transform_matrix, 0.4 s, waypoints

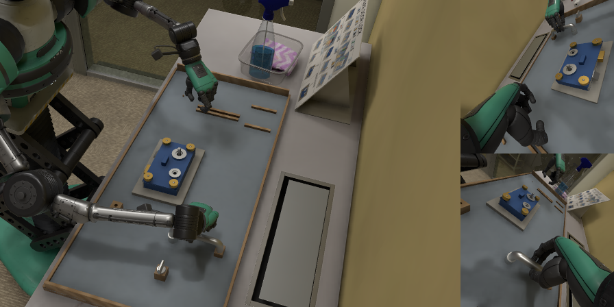R 567 -218 814, 0 0 -100, -1 100 0, 13, tips 15 33 124, 24 61 125, 6 61 125, -10 40 63, -21 39 57. L 440 191 861, -1 0 -100, -82 57 1, 24, tips 16 -20 107, 17 -74 107, 6 -44 74, -10 -40 66, -22 -39 59. Base. Camera 766 -883 1838, -13 68 -72, 96 27 8
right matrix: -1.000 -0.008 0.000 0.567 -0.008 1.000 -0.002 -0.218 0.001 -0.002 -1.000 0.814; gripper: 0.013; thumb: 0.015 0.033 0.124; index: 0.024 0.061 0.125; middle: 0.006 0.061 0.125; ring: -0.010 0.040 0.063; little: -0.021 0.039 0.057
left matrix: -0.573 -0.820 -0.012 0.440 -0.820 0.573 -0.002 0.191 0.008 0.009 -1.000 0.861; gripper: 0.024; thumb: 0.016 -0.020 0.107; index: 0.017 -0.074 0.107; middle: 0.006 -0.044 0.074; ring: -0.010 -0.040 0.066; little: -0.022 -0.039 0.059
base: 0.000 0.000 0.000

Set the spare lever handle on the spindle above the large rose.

right matrix: -1.000 0.005 0.001 0.561 0.005 1.000 -0.003 -0.198 -0.001 -0.003 -1.000 0.842; gripper: 0.001; thumb: 0.017 0.051 0.118; index: 0.023 0.053 0.122; middle: 0.006 0.052 0.122; ring: -0.010 0.040 0.059; little: -0.020 0.040 0.054
left matrix: -0.573 -0.820 -0.011 0.440 -0.820 0.573 -0.002 0.190 0.008 0.008 -1.000 0.861; gripper: 0.025; little: -0.021 -0.039 0.059
